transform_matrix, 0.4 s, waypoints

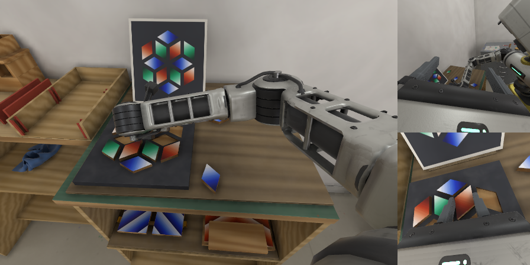R 578 -104 51, 66 -34 -67, -46 -89 0, 42. L 403 184 503, -3 -100 -7, -93 5 -37, 110. Base. Head -25 43. Camera 115 -35 431, 66 -31 -68, -42 -91 0
right matrix: 0.595 -0.462 0.658 0.578 -0.310 -0.887 -0.342 -0.104 0.742 -0.001 -0.671 0.051; gripper: 0.042
left matrix: -0.368 -0.930 -0.027 0.403 -0.055 0.051 -0.997 0.184 0.928 -0.365 -0.070 0.503; gripper: 0.110
base: 0.000 0.000 0.000
head: -0.433 0.752

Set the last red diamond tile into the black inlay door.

right matrix: 0.595 -0.462 0.658 0.578 -0.310 -0.887 -0.342 -0.104 0.742 -0.001 -0.671 0.044; gripper: 0.032
left matrix: -0.368 -0.930 -0.027 0.402 -0.055 0.051 -0.997 0.184 0.928 -0.365 -0.070 0.503
